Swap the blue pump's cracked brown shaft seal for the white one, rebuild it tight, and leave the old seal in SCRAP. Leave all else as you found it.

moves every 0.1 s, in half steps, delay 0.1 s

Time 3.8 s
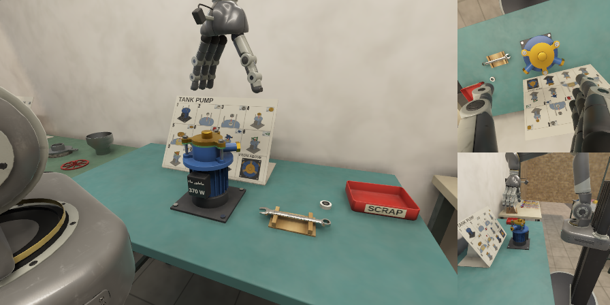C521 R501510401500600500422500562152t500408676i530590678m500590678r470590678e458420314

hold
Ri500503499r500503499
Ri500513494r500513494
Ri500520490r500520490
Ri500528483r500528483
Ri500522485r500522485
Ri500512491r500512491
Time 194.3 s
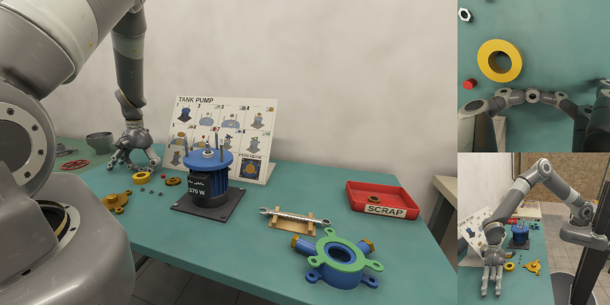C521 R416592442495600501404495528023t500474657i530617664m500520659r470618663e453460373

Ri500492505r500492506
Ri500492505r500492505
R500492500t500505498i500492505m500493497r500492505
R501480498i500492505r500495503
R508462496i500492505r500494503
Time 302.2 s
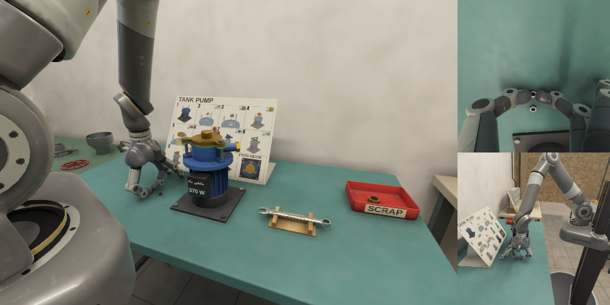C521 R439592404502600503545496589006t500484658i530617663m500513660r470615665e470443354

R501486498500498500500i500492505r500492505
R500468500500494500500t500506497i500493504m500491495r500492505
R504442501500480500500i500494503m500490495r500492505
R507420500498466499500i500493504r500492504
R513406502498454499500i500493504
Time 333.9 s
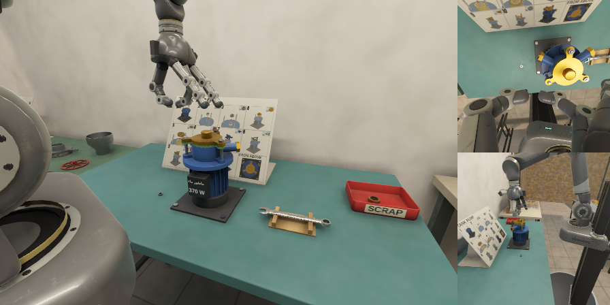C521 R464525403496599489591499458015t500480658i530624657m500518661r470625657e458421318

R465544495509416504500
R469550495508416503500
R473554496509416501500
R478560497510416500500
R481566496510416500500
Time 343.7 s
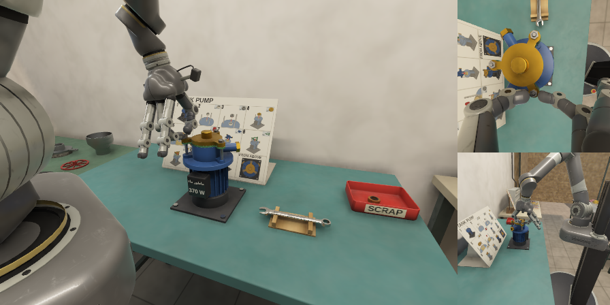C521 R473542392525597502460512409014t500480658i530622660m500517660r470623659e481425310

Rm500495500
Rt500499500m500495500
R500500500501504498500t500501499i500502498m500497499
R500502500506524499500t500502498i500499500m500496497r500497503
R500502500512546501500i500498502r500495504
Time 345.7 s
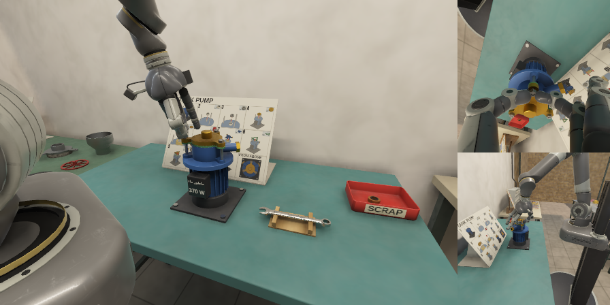C521 R473542393526597501505498600006t500483658i530608671m500512660r470597675e460419311

R499504502526594501500
R499504502526594501500
R499504502526594501500
R499504502526592501500
R499502502526592501500
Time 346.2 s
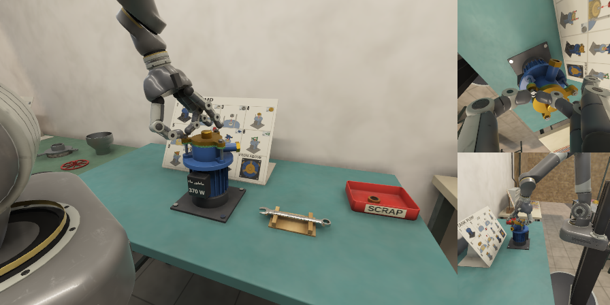C521 R473542393526597501582477553006t500484657i530603674m500513660r470595676e457419311

R500502500526590501500e502500501
R500502500523590502500m500490494r500499500
R500502500523590502500
R500504500523590502500
R500504500526590501500
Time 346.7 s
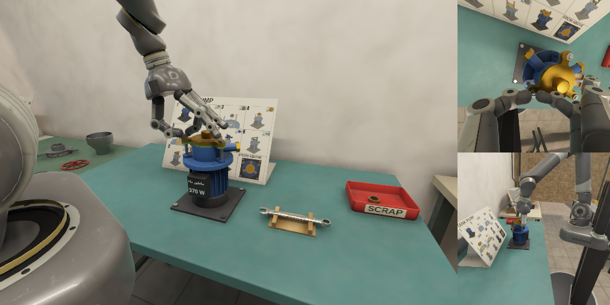C521 R473542393526597501593476473006t500484657i530603674m500513660r470594676e456419311

R498502499526590501500
R498502499517566500500
R498504499507528500500
hold
hold
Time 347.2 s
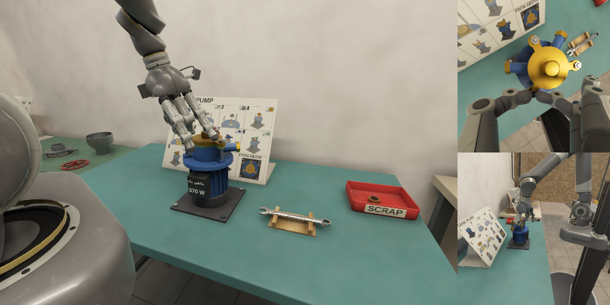C521 R473542393526597502556487418006t500484658i530603674m500514660r470594676e455418310

Rt500503498i500504498m500493496
Rt500501499i500501499m500498499
Rt500499500i500499500m500501500
R500502500497494500500t500497500i500499501m500502500
R500502500493476500500i500496502m500503500
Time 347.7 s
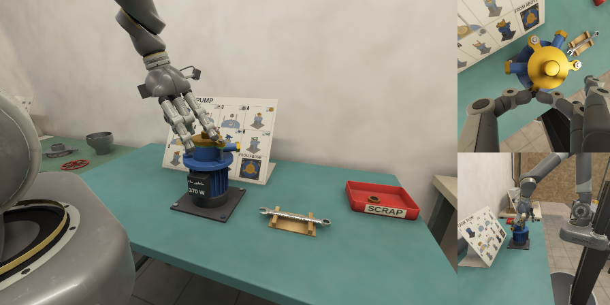C521 R473542393526597502556487419007t500484657i530603673m500514659r470594676e455418311

R500502500488454499500
R500500500481432499500i500501499r500504498
R502498501477416498500t500499500i500513492r500514493
R502500501477410498500i500516490r500517491
R500500500477410498500i500518487r500520488
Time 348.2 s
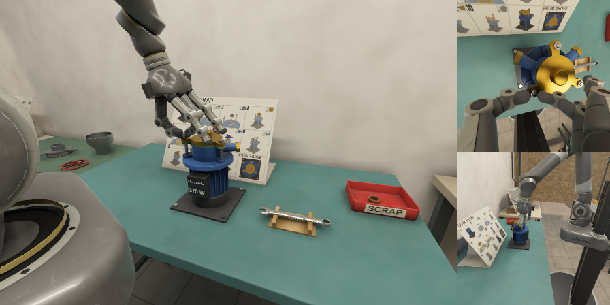C521 R473542393526597502588477459012t500481657i530604672m500517659r470599674e456419311

R499500502477410498500i500513490r500514490
R500500503474410499500i500506495r500512491e514504500
R502500501474408499500i500505495r500508494
R500500500477410498500
R497500500477408498500r500502498
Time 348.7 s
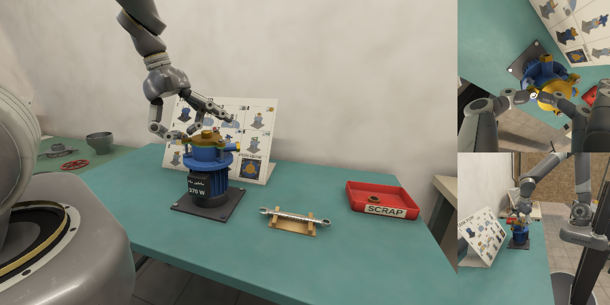C521 R473543393526597502585477548012t500481658i530622660m500517660r470623659e458419311

R500500500474406499500
R500500500474406499500e518502503
R500500500475406497500r500504496
R500500500475406497500r500505496
R497500500474406499500
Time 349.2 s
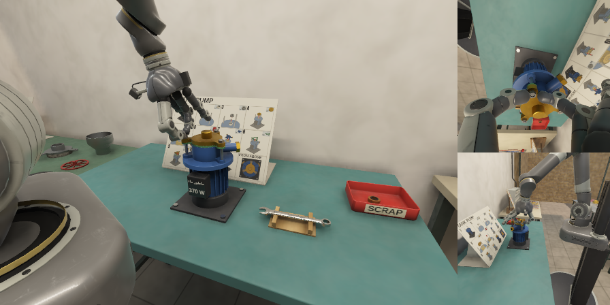C521 R473542393526597502512495599012t500481658i530624657m500517660r470621661e461419311

R500500500474404499500
R500500500474404499500r500501499
R500500500475406497500e523504502
R500500500475406497500
R501500498474406499500
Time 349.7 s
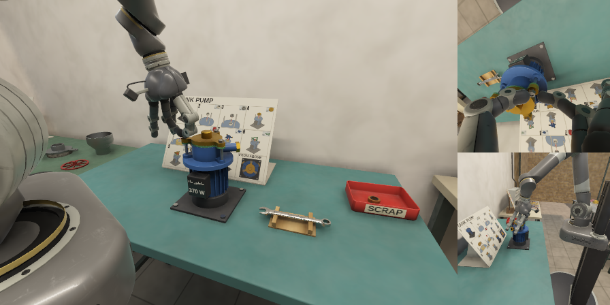C521 R472542393526597502422520559013t500480658i530624657m500517660r470625657e466420311

R500500497474404499500
R500502497475404497500e527508500
R501500498475406497500
R500500500474406499500
R500500500474406499500
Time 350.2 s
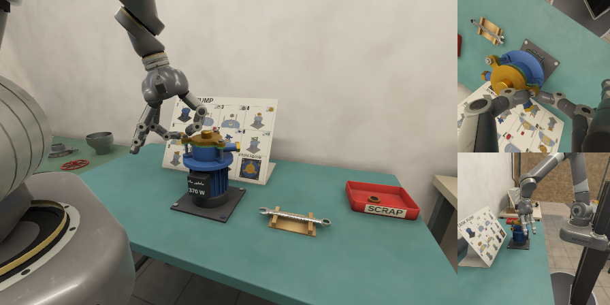C521 R472543393526597502406525476013t500480658i530624657m500517660r470625657e472422310

R501500498475406497500
R501500498475406497500e538514502
R501500498481432499500
R500500500493470500500
hold
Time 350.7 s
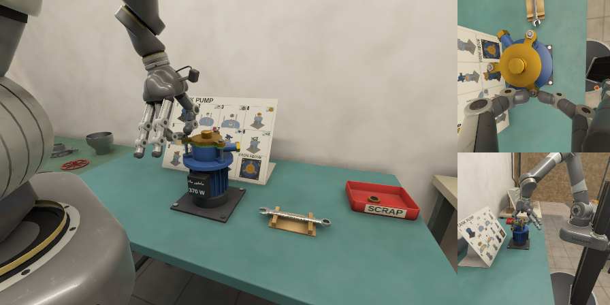C521 R473543392525597502458513410013t500480658i530624657m500517660r470625657e481425311

hold
Rt500501500
Rt500505500m500496500
hold
Rt500505500m500496500
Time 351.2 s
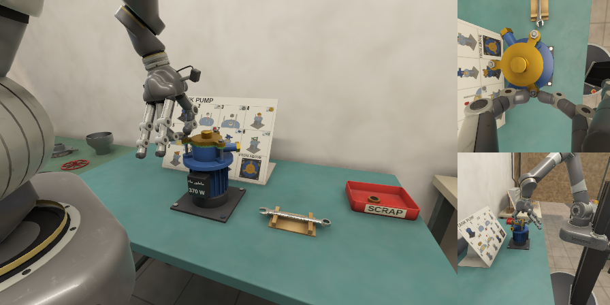C521 R472543392526597502461512409011t500482658i530624657m500516660r470625657e481425310

R500500500500506500500t500499500m500496501
R501502498504524501500t500501499i500499501m500497499r500498501
R500502500512544501500t500502498i500496504m500496497r500495504
R500502500519568501500i500495505r500493506
R500502500523588502500t500504498i500493506m500495497r500494505
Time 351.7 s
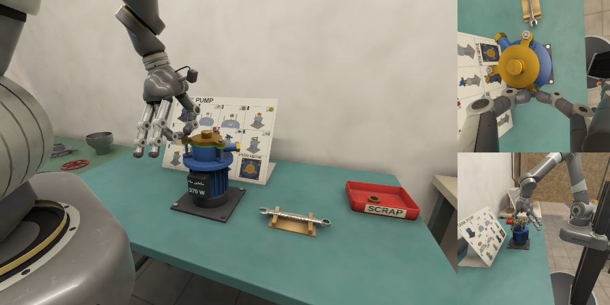C521 R472543393526597502439518423007t500483658i530623659m500513660r470622659e477424311

R500500500526594501500i500493506r500492506
R499500502526594501500t500505498m500494498r500492506
R499500502525594503500t500506498i500494504m500493497r500492505e476494500
R499500502525596503500t500506497i500496503r500492505
R500502500526596501500t500507497i500496502m500492496r500492505
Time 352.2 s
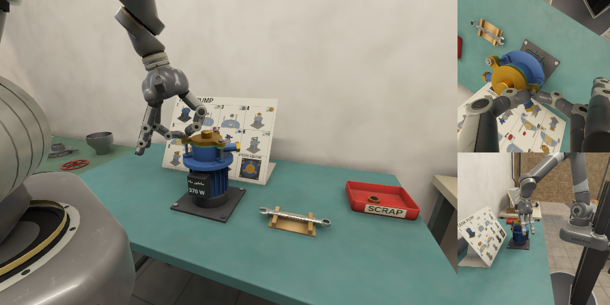C521 R472543393526597502403526497006t500483658i530614666m500513660r470612667e470421311

R499502502526594501500i500494504m500491496r500492505
R497502500526594501500i500494504r500492505
R499502502525594503500i500492505r500492504
R499502502525594503500e492498501
R499502502526596501500
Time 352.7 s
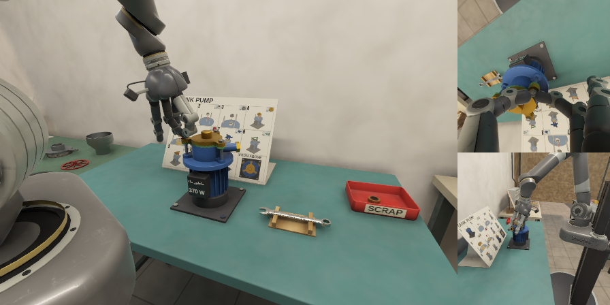C521 R473542393526597501451512586006t500483658i530605672m500512660r470598675e463420311

R499504502526596501500i500497501m500492495r500497501
R499504502528594502500
R499504502528594502500i500497501
R499504502526594501500i500496502
R499504502526594501500i500495502
